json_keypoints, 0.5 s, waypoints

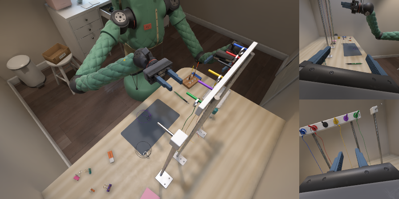R 854 -418 1183, 99 -1 15, 0 -100 -8, 38. L 774 1 978, 7 -100 -7, -98 -5 -21, 110. Camera 1076 -687 1590, -45 32 -83, 58 81 0
{"right": {"points": [735.8, -417.1, 1165.0, 854.4, -389.7, 1185.1, 854.5, -447.3, 1180.2]}, "left": {"points": [766.1, 120.2, 986.9, 710.6, -2.5, 964.5, 837.5, 4.0, 992.0]}}

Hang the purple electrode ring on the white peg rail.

{"right": {"points": [679.1, -406.0, 1027.6, 799.8, -405.3, 1001.8, 785.2, -461.0, 996.7]}, "left": {"points": [765.3, 120.6, 986.9, 709.9, -2.1, 964.5, 836.8, 4.5, 992.1]}}
